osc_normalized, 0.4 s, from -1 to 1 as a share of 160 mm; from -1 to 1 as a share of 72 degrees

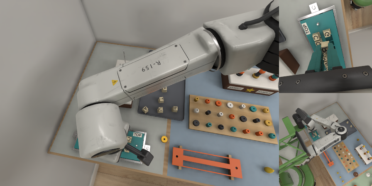R 528 276 897, 0 0 -100, -99 10 0, 15. Base. Head 11 64. Camera 503 207 1350, 43 8 -90, 19 -98 0

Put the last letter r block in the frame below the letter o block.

[-0.048, 0.012, -0.230, 0.004, -0.001, 0.062, 0.83, 0.000, 0.000, 0.000, 0.000, 0.000]
